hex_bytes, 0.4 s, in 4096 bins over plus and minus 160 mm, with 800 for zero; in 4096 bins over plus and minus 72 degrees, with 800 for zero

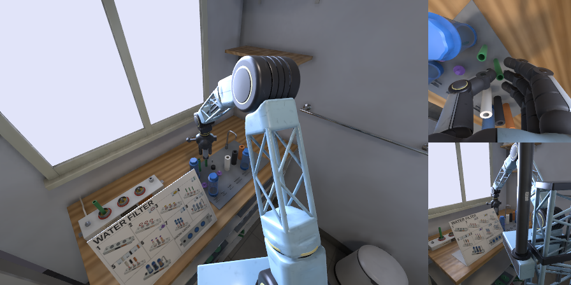R -53 698 721, -1 99 12, -8 -12 99, 13, tips 0 -19 176, 30 17 178, 0 18 179, -30 16 178. Base. Camera 1637, 0 64 77, 100 0 0

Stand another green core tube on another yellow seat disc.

80682D64D800800800FFF800800800800800800800800800800800800800800800
